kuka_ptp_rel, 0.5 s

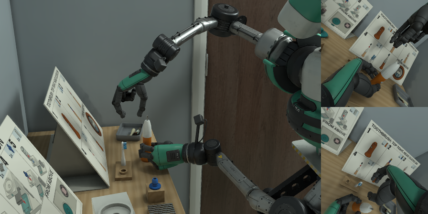R joints 131 49 -119 109 73 -63 67, 563 -172 180, 1 -2 -100, 100 -4 1, 34, tips 15 22 124, 24 71 125, 6 71 125, -10 40 66, -21 39 60. L joints 38 5 -70 92 -43 -52 156, 515 -196 54, 50 -84 -21, -86 -52 0, 20, tips 14 -27 124, 22 -61 125, 5 -61 125, -10 -43 56, -22 -42 51. Torso joints 223. Base. Camera 536 848 562, -6 -94 -34, -100 6 -1

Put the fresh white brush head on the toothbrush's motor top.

R: PTP_REL {A1 -14.55, A2 1.22, A3 11.31, A4 -16.56, A5 33.84, A6 10.13, A7 -75.51}
R: GRIP(34.0)
L: PTP_REL {A1 0.10, A2 0.00, A3 0.06, A4 0.14, A5 0.17, A6 -0.07, A7 -0.19}
L: GRIP(4.8)
SET_torso({t1 -1.0})
